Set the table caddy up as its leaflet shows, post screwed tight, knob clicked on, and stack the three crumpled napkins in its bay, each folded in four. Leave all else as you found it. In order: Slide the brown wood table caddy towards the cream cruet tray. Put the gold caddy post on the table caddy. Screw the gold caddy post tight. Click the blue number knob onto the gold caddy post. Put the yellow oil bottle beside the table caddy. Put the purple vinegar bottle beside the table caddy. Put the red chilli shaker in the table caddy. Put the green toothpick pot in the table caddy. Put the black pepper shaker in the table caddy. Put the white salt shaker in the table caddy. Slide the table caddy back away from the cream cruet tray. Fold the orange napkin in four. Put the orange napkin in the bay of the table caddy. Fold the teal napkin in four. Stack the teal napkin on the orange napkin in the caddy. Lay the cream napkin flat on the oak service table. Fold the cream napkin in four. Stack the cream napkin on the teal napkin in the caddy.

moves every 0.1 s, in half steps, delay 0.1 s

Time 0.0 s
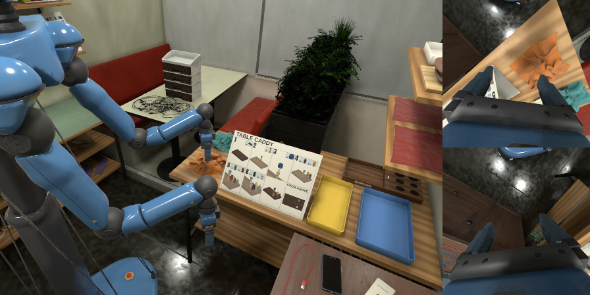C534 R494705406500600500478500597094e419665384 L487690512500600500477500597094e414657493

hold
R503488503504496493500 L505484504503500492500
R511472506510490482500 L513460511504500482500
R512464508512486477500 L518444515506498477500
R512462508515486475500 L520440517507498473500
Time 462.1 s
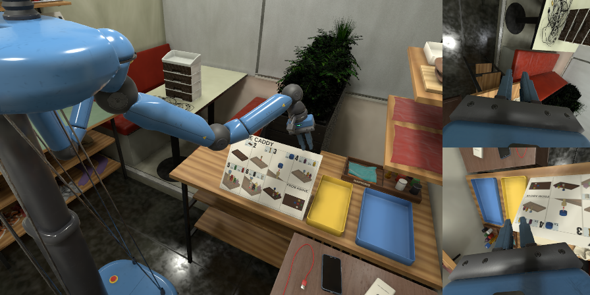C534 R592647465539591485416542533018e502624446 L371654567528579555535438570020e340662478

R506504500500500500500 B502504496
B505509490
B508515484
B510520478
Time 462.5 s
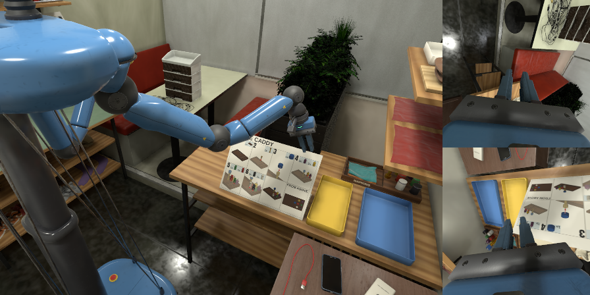C534 R593648461538591484416542536018e500624445 L375654570529579555537438569020e339662482

B512525473
B515530468
B518534463
B521537458
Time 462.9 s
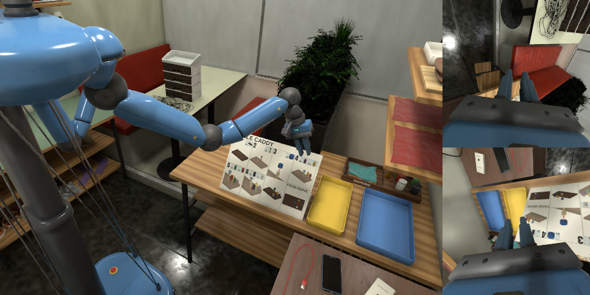C534 R586647453537591480421542544018e493624445 L379654581534579551544438565020e337662497

B523541453
B525545449
B527548446
B529551443
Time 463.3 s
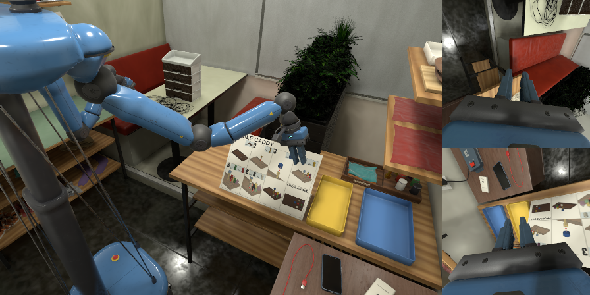C534 R578648440534591475427542554018e486624445 L391654596541579546552438559020e336662515

B531554439
B533556436
B534558434
B535560432
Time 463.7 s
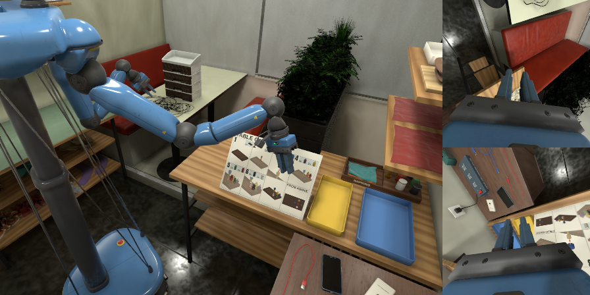C534 R562647425529591469439542567018e474624448 L408654614549579538562438548020e340662544

B535561430
B536562429
B536562429
B536562429
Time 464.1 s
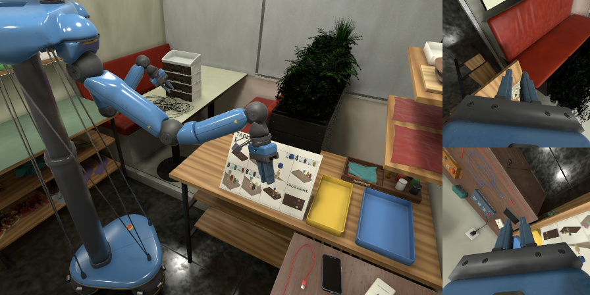C534 R542647412521591464455542579018e460624453 L432654629556579526571438533020e350662576

B536562429
B536561430
B535560432
B534559433
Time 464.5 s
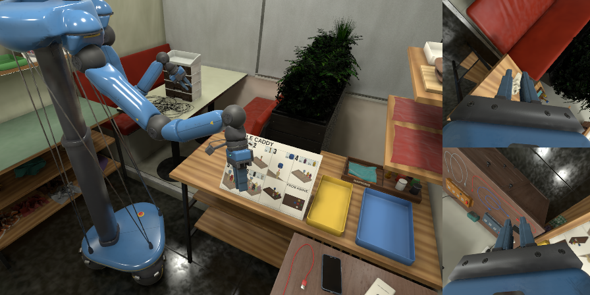C534 R520647404513591460473542587018e449624461 L460654639560579513577438517020e368662605

B533557435
B531554438
B529552441
B528549444
